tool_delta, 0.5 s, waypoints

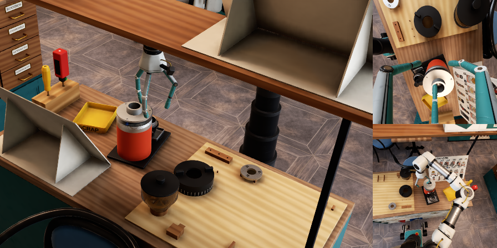R -56 920 1372, 0 100 0, -97 0 -24, 83, tips 0 -49 200, 41 24 199, -41 24 199. Base. Camera 1991, 4 58 81, 100 -6 0

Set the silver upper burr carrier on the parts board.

R444548499500500553501t500499500i501500500m499500500 B500500500
